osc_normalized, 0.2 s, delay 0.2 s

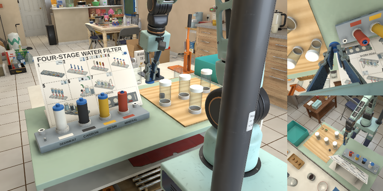R 482 -27 186, 26 0 -97, -2 100 -1, 12. Base. Camera -300 415 483, 81 -43 -39, -47 -88 -2

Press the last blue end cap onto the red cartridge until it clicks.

[0.073, 0.234, -0.031, 0.001, 0.002, 0.138, 1.00, 0.000, 0.000, 0.000]
